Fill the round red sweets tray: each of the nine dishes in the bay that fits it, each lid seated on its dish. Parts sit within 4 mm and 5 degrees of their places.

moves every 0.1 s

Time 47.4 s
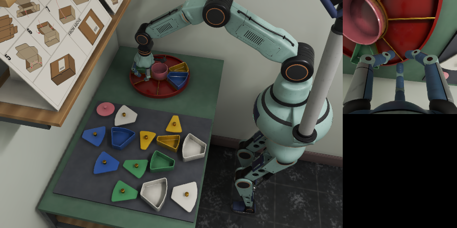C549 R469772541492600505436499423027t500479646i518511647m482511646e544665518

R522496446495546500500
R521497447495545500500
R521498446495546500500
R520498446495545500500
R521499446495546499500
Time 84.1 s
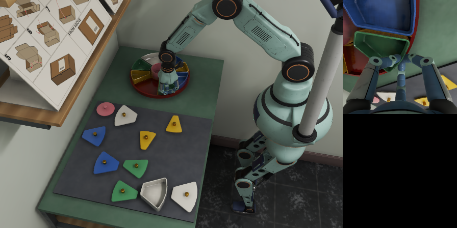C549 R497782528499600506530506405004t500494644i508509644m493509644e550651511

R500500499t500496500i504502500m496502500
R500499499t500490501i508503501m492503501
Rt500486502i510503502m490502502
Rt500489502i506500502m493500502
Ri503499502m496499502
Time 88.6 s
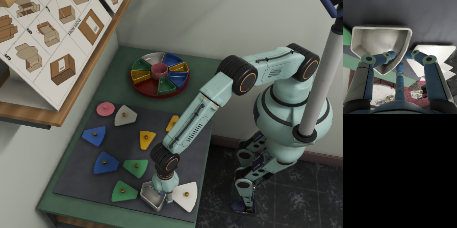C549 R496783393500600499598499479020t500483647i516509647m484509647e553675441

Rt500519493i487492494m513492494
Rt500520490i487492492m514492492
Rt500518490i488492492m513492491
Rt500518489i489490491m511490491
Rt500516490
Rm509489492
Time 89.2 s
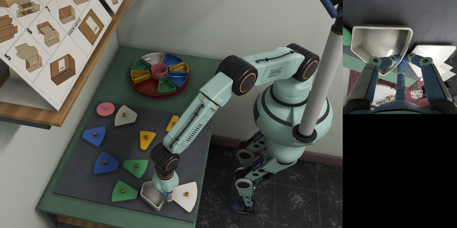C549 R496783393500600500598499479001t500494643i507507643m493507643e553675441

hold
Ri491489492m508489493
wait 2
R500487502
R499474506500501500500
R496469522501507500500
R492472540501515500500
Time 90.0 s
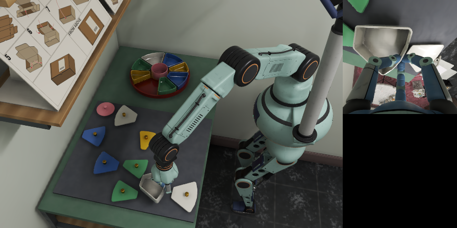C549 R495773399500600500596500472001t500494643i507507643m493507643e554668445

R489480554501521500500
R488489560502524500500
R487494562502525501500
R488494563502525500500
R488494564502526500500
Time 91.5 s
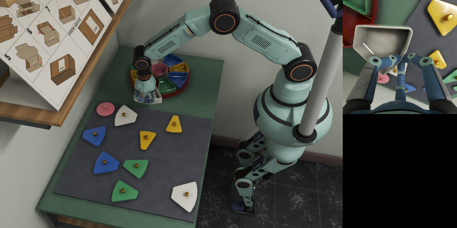C549 R474766502503600505485505401001t500494643i507507643m493507643e545656495

R488502564501526501500
R488503559501524501500
R489504552501521501500
R492505539501514501500
R495506525501508501500
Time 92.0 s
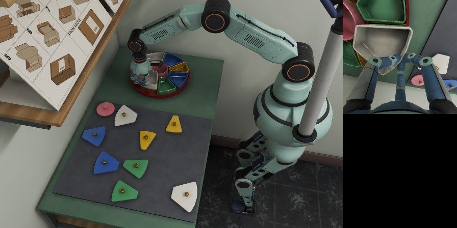C549 R468768528503600505451506413001t500494643i507507643m493507643e542665510

R498504512501504500500
hold
hold
hold
hold
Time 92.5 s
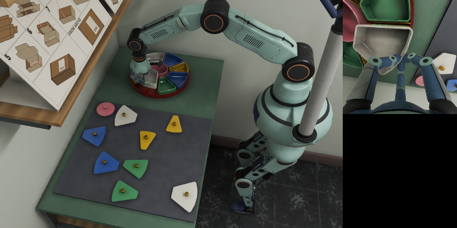C549 R468769531503600505448506415001t500494643i507507643m493507643e541667511

R500507500502499500500
R500515500503498499500
R500521500
R499523500
R500520500
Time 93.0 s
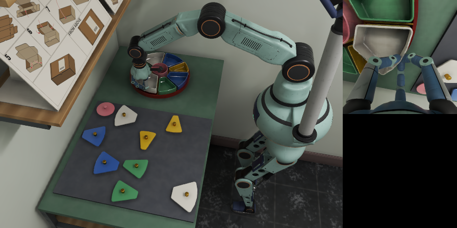C549 R467779531504600508450509414001t500494643i507507643m493507643e539672511

R500515500
R500508500
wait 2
Rt500512493i493492494m507493495
Rt500504497i498497498m502497498
Rt500499500i501500500m499500500
R500499499t500497500i503501500m497501500
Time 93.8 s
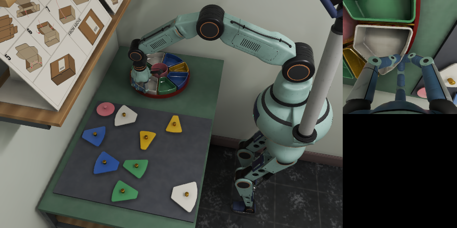C549 R467782531504600508450509414003t500493644i507508643m493508643e538674511

Rt500495500i504502500m496502500
Rt500489501i509503502m491503502
Rt500489502i509502503
Ri506501503m494501503
R499498500t500496502i503500502m497500502
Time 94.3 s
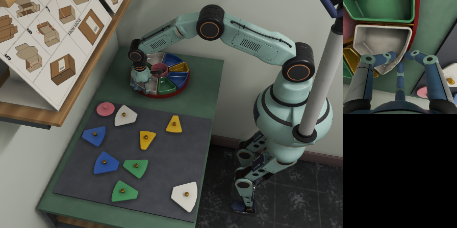C549 R467782531504600508450509414023t500481645i517510646m484511645e538674511

R498488498m498500501
R496479492499500500500
R487480476498501501500i501500500
R478488459497501501500
R472495449497501501500
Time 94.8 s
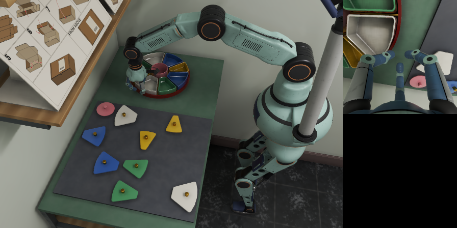C549 R462774521503600505449506414026t500479647i518510646m482511646e537673506

R472499447497501502500
R472502448497501502500
R475503453497501502500
R481505465
R488506478498500501500
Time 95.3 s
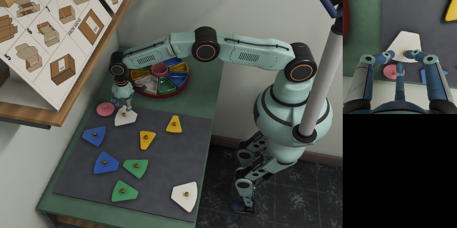C549 R449775495501600501447501415026t500479647i518511646m482511646e532688495

R494505489
hold
hold
hold
R499508501
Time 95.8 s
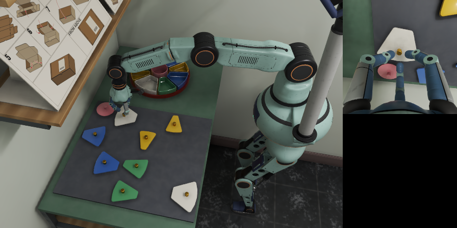C549 R447776493500600500447500415026t500479647i518511646m482511646e531691494

R499517502500501501500
R499520502
R499517501
R500511500
hold
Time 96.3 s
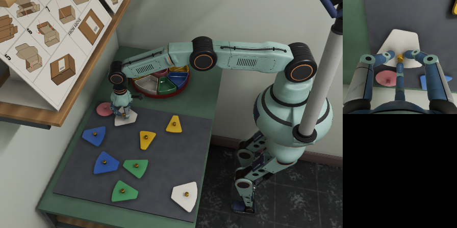C549 R447784493500600500447500415026t500479647i518511646m482511646e530697494

hold
Rt500505500i496498500m503498500
hold
Rt500505500i496498500m503498500
Rt500505500i496497500m504498500
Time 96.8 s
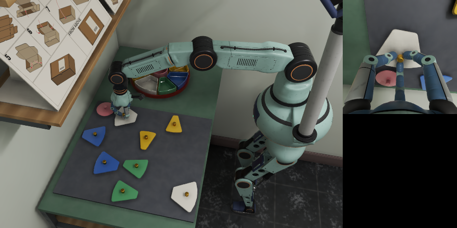C549 R447784493499600500447500415018t500484647i515509647m485509646e530696494

Rt500505500i496498500m504498500
Rt500505500i496497500m504498500
Rt500500499i499500500m501499500
Rt500505497i493496496m506496496
Rt500511494i486492491m513492492
Rt500515492i481489488m518489488
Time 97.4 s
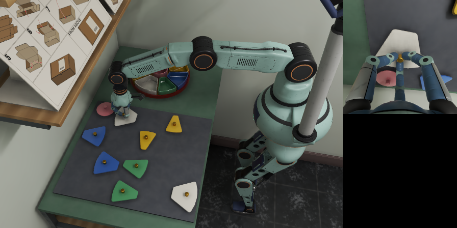C549 R447784493499600500447500415011t500488646i512507646m488507646e530696494

hold
hold
R500500500i483490489
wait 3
R500498500
R501488503
R503477509500502500500
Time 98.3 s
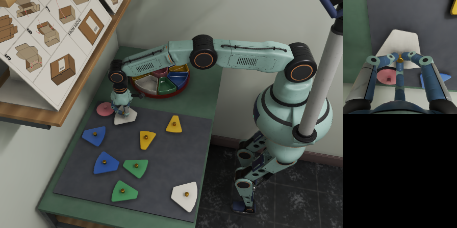C549 R447782494499600500447500415009t500488646i511506646m488507646e531695494

R509474526500507500500
R515478544500513499500
R519484555500517499500
R520488559500519500500
R521489562500520500500
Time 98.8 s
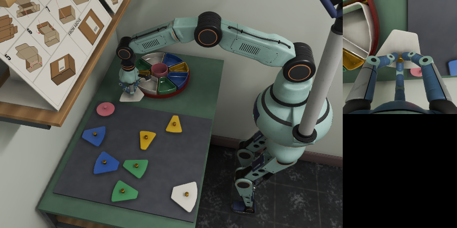C549 R456771520499600500425499434009t500488646i511506646m488507646e535678506

R522490562500520499500
R522491563500521499500
R522493563500521499500
R520494561500520500500
R521495561500519500500
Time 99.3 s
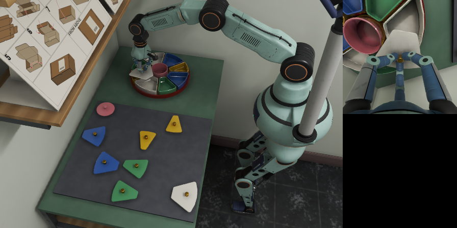C549 R466768551500600499407499464009t500488646i511506646m488507646e542672523

R521496561501519499500
R521498560501519499500
R519502556500518500500
R517505549500516500500
R513510537500511500500
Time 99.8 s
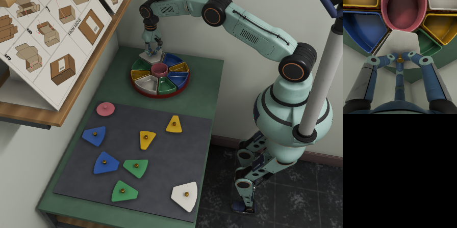C549 R477768584500600499400500499009t500488646i511506646m488507646e547678539

R507513521501506500500
R503509509
hold
hold
hold
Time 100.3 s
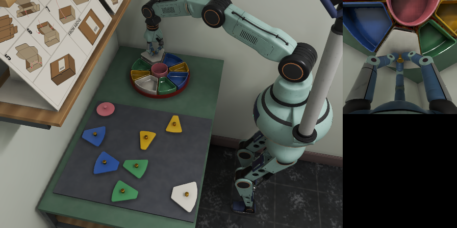C549 R478771588500600500400500503009t500488646i511506646m488507646e547682542

R500506499502500500500
R500512498503501501500
R500513498
R500511500501500500500m518491489
R500507500
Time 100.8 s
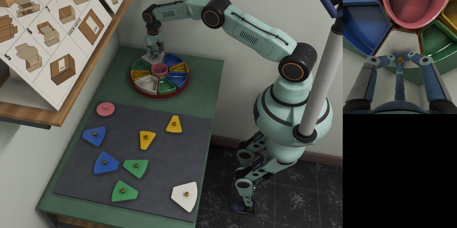C549 R478777588500600503400499503009t500489646i511506646m488507646e547682541

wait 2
Rt500507497i491495495m509495495
R500502500t500500501i499500500m501500500
Rt500498500i502501500m498501500
Rt500496500i503502500m497502500
Ri503502500
Rt500497500m498501500
R500500499t500497501m500500499
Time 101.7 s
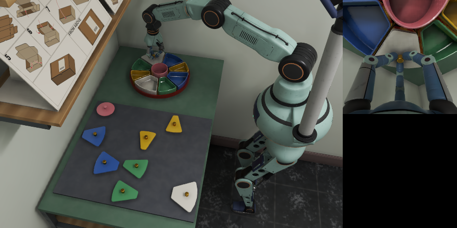C549 R478777588500600503400499503016t500486645i513508645m484509646e547682541

R501490497t500497501i503501501m501500500
R502480491
R506479474t500498500m500500501
R510486456500499500500i501501500m499500500
R513492444499498500500t500498500
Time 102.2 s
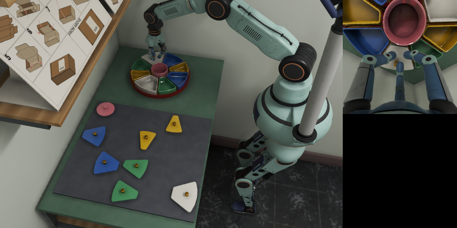C549 R482769574499600504400499502020t500482646i516509646m485509646e549668535

R514497440499498499500m499500500
R515499438499498499500t500499501
R515500438i501500501m499500501
R515501438499498499500
R515502438498498499500
